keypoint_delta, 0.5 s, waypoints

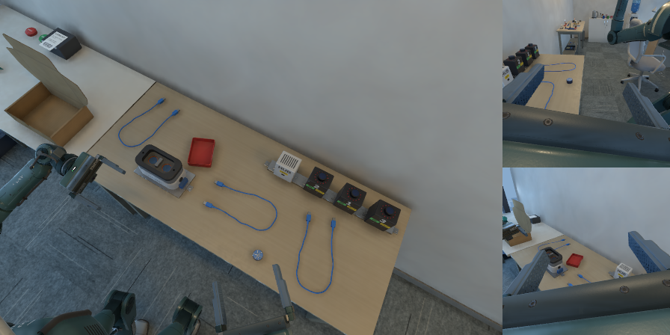R 20 572 48, -22 7 97, 93 -30 23, 110. L -375 774 310, 88 7 -47, -47 20 -86, 110. Base. Camera 1889, 4 89 45, 100 -5 0

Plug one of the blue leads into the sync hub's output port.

R501500500 L501499500 B642478354
